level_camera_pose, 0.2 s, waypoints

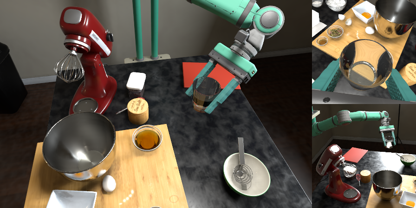R 133 476 430, -61 68 -42, -57 0 82, 75. Camera 748, 0 75 66, 100 -1 0
R533619358439568458443500582075

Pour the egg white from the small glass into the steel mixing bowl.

R518616355438567459444500583065
